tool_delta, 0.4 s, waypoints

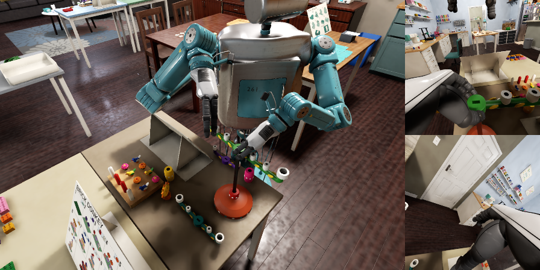R 7 372 463, 1 97 -26, 4 -26 -96, 96, tips 15 -12 123, 21 106 124, 4 106 125. L 110 549 535, -47 83 30, 54 0 84, 34, tips 15 -22 124, 22 -71 125, 4 -71 125. Base. Camera 1628, -2 67 74, 100 3 0

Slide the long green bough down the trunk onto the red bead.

R500500500t500500500 L495499506500499499485t504470490i498519494m500509497 B500500500
